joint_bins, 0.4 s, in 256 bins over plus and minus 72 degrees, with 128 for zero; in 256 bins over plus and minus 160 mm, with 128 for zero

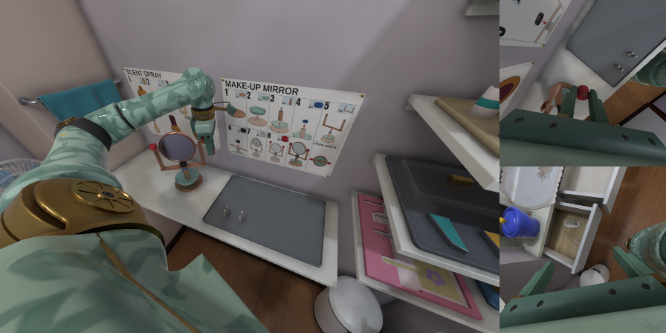R joints 109 22 -147 134 103 -88 86, 261 -271 953, -4 -54 -84, -75 57 -33, 110. L joints 37 81 -21 105 133 -129 22, 376 484 1117, 1 -1 -100, -69 -73 0, 23. Torso joints 411. Base. Head 42 41. Camera 105 57 1457, 56 51 -65, 67 -74 0

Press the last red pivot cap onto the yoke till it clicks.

128 128 128 128 128 128 128 255 140 122 132 99 135 103 100 30 128 128 128 128 128 128
